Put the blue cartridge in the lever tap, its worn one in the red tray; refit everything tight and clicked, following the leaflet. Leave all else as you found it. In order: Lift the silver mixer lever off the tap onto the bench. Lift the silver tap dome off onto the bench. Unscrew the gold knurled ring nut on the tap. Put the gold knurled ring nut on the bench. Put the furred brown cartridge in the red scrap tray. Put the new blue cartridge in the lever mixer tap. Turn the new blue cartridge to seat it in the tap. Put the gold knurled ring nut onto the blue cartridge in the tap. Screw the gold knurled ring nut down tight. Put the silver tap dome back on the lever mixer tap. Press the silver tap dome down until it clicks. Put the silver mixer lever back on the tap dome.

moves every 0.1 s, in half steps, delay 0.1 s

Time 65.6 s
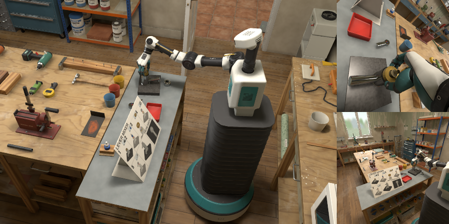C546 R470874697501600500440500420044t516517625i524576625m507576625r491540559l479539554e548835679

R503496498501572502500t501496500i500505500m500505500
R505496497500584500500t500494500i500506500m500506500r500500502l500500502
R502496496500596500500t499497500i500503500m500502500r500501503l500500503
R501498494500606500500r499501503l500500503
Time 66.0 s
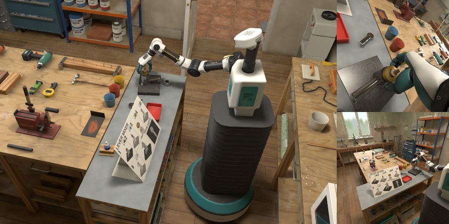C546 R470874698501600500408501460055t516512625i524582625m507582625r491540561l479539555e558851680

R501498494500614500500i499499500r499501503
R502496496500616500500r500500502l500500502
R501496497502618499500r500500502
R501496497502620499500
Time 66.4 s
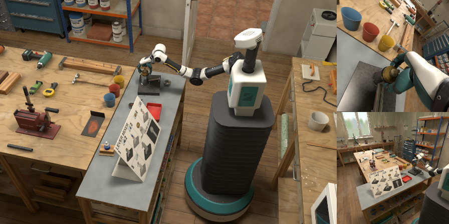C546 R470874698500600499407500537055t516512624i523581625m507581625r490541564l478539558e561862670

R501496497502620499500r500500501l501500501
R502498496503618498500
R502496496502608496500
R502496496502602496500
